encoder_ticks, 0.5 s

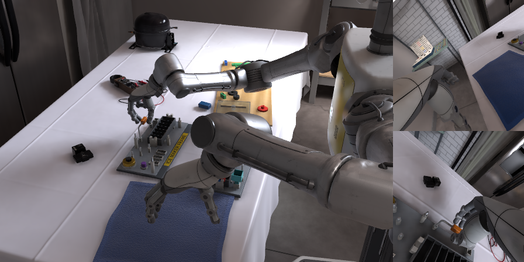R joints 40 39 -37 100 25 -86 53, 716 -269 74, -3 -5 -100, 99 -17 -2, 22, tips 15 31 134, 26 69 135, 6 70 135, -11 44 71. L joints 64 110 -59 131 -99 55 -131, 454 359 256, 0 0 -100, -100 0 0, 104, tips 9 10 133, 25 -112 135, 6 -113 135, -11 -113 131. Torso joints 661. Base. Camera 327 1006 875, 13 -83 -54, -99 -15 -1
2504,2494,1631,3180,2335,1065,2654,22,15,31,134,26,69,135,6,70,135,-11,44,71,2778,3298,1382,3542,918,2675,555,104,9,10,133,25,-112,135,6,-113,135,-11,-113,131,661,0,0,2048

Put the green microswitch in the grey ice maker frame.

2456,2597,1718,3302,2447,1065,2559,22,16,31,134,26,69,135,6,70,135,-11,44,71,2779,3298,1382,3543,918,2676,556,104,9,10,133,25,-112,135,6,-113,135,-11,-113,131,661,0,0,2048
